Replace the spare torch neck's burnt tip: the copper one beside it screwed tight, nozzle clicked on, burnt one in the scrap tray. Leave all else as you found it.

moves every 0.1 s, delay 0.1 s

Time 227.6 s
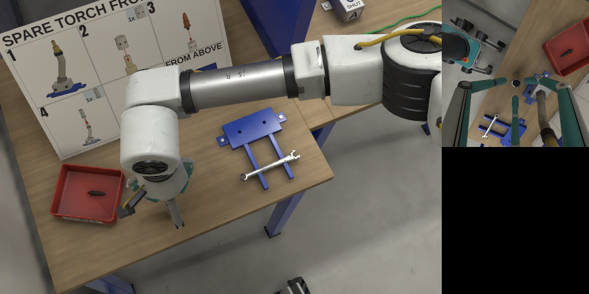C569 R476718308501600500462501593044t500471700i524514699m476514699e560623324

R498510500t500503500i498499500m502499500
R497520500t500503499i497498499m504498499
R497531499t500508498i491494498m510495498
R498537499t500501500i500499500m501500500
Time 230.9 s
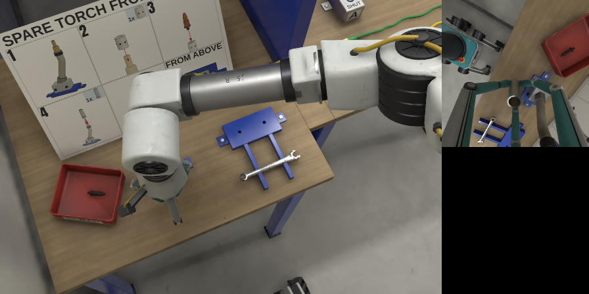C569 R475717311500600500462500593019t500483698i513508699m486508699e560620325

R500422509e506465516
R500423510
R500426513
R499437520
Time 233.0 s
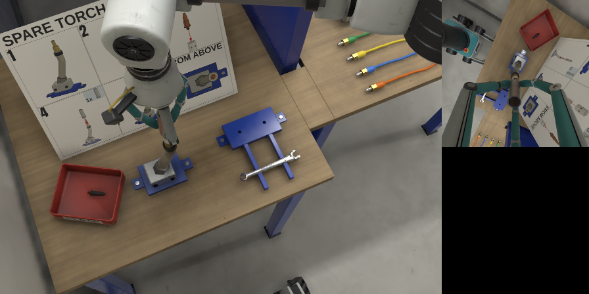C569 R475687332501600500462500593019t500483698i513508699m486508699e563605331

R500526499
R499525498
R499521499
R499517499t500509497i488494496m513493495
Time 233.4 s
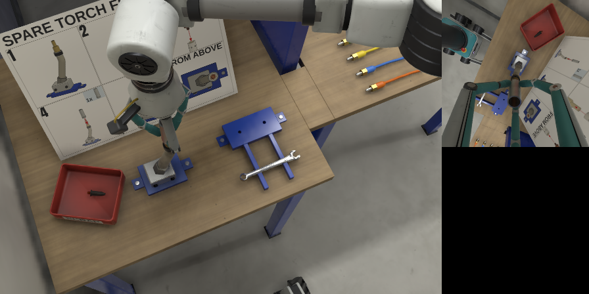C569 R475695332501600500462500593019t500483698i513508699m486508699e563609330

R500511499t500503499i496498499m504498499
Rt500499500i501500500m499500500
Rt500498500i501501500m499500500
Rt500498500i501501500m499501500
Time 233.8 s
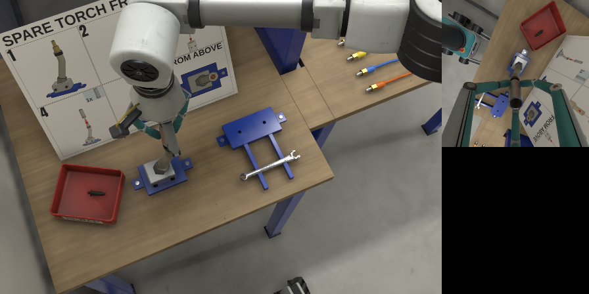C569 R475697332500600500462500593023t500482698i514509699m485509699e563610330

Rt500498500i501501500m498501500
Rt500497500i502501500m497502500
Rt500498500i502501500m498501500
Ri502501500m498501500
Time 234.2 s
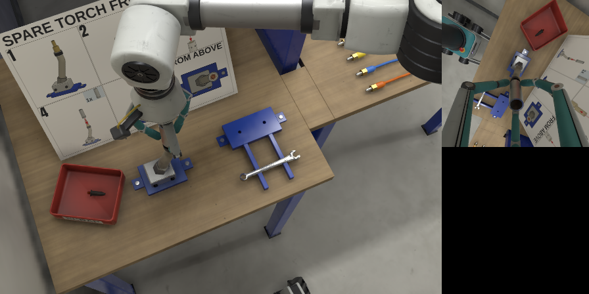C569 R475698332500600500462500593029t500478698i517511699m482511699e563610330

Rt500500501i503501500m498501500
Rt500499501i503501500
hold
Rt500499500
Rt500499500
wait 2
R499508498500509500500t500494500i506503500m495503500
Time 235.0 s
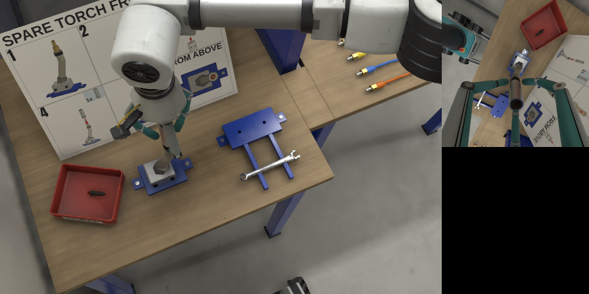C569 R475698332500600500462500593033t500477699i520512699m480512699e563610330

R499516498500518500500t500490500i509505500m491505500
R499524497500526500500
R499527497500529500500
R499528497500529500500
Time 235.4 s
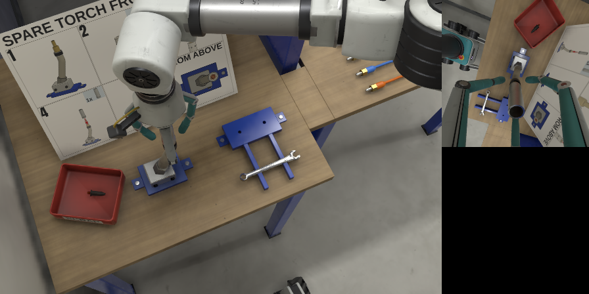C569 R475703332501600500483500598053t500467699i528517699m472517699e562614329

R499528497500527500500
R499529498500521500500
R499529498501514500500
R500527499
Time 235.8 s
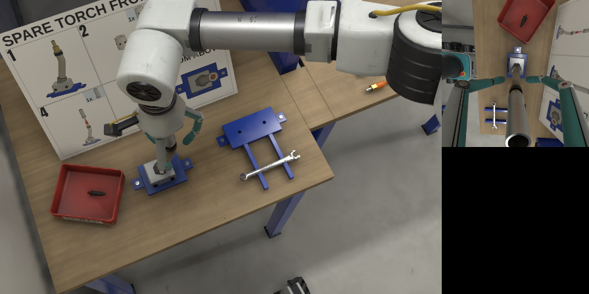C569 R475712332501600499507501600054t500467699i529517699m471517699e561619326

R500524499
R500520499
R500517498500501500500
R499515498
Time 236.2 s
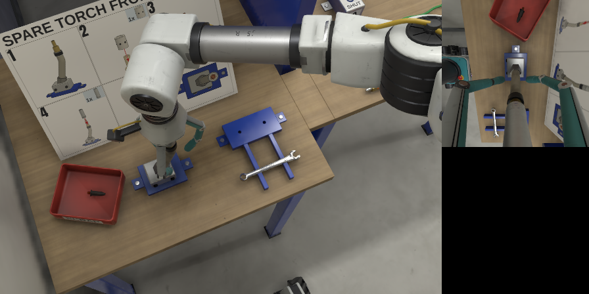C569 R475719332501600500510500600054t500467699i529517699m471517699e560622324

R499514499
R500517499500500500500
R500517499
R502520499
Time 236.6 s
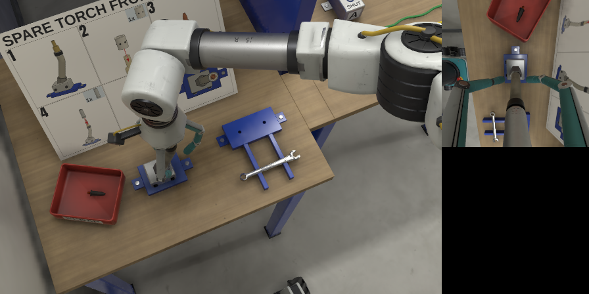C569 R474722332500600500510500599054t500467699i529517699m471517699e559623324

R502522500
R502521500
hold
hold
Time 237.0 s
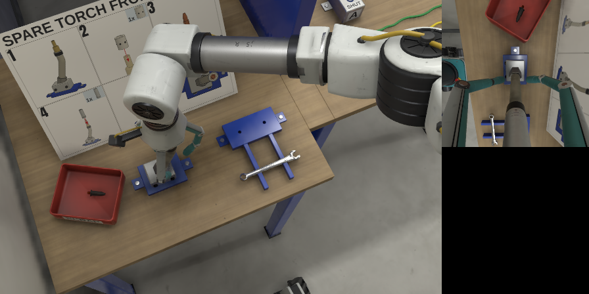C569 R474723332499600501510500599054t500467699i529517699m471517699e559624323

hold
R503501499
R503483499
R503462499e510485510
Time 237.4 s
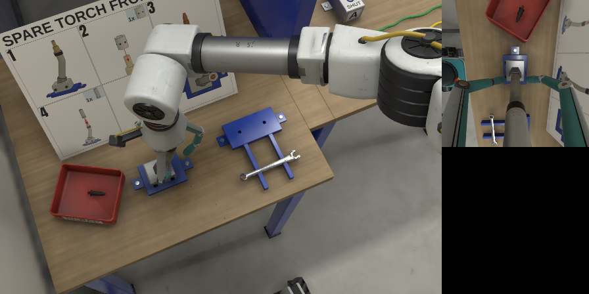C569 R475723332500600500510500599054t500467699i529517699m471517699e559623323

R501442499
R501428498
R501425498
R500426499
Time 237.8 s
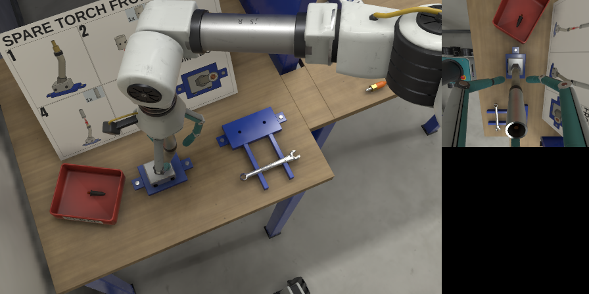C569 R475705332500600500510500599054t500467699i529517699m471517699e562616328

R500426499
R500426498
R501427496
R505433486
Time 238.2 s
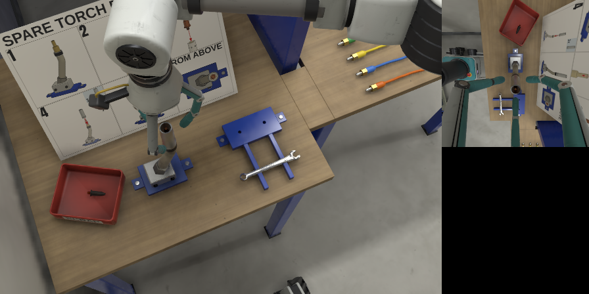C569 R475683332500600500510500599054t500467699i529517699m471517699e564605332

R510440473
R518449458
R522458450
R519472458
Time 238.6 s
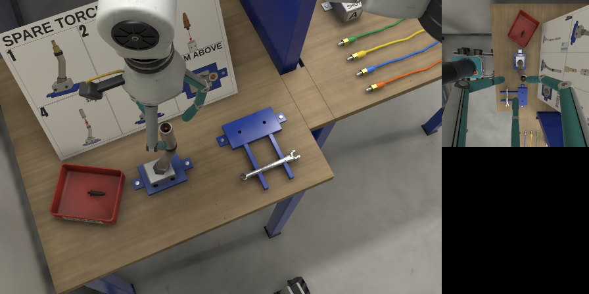C569 R479666322500600500510500599054t500467699i529517699m471517699e567597334

R512484473
hold
hold
hold
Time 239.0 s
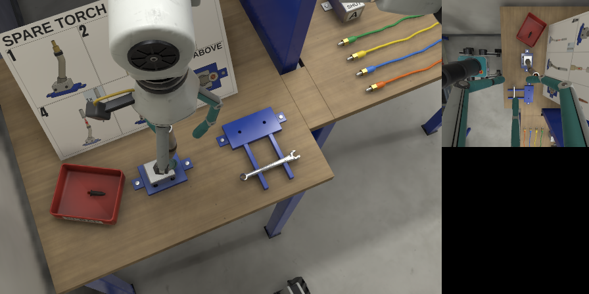C569 R482662316500600500510500599054t500467699i529517699m471517699e569596334

hold
R499499498
hold
hold
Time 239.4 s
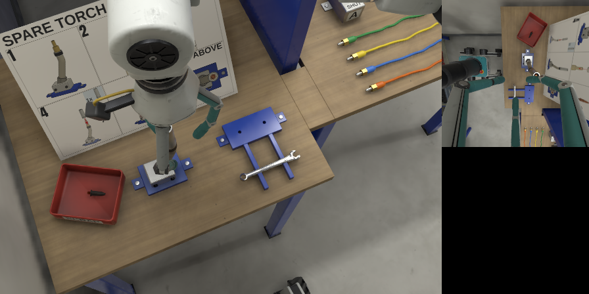C569 R482662316500600500510500599054t500467699i529517699m471517699e568596334

hold
hold
hold
hold
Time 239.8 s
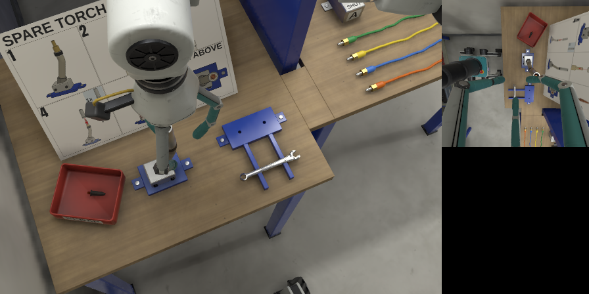C569 R482662316501600500510500599054t500467699i529517699m471517699e568596334

done
